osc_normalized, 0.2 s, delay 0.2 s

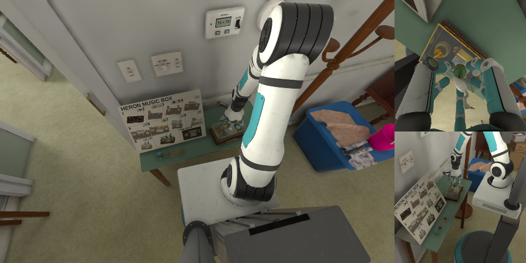R 431 -128 132, 0 0 -100, -14 -99 0, 48, tips 0 -32 146, 31 -10 147, 19 26 147, -19 25 146, -30 -10 146. Camera 6 172 915, 46 -10 -88, -21 -98 0

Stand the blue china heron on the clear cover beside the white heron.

[0.033, 0.167, 0.149, -0.001, -0.004, 0.051, 0.39, 0.000, 0.000, 0.000, 0.000, 0.000, 0.000, 0.000, 0.000, 0.000, 0.000, 0.000, 0.000, 0.000, 0.000, 0.000]
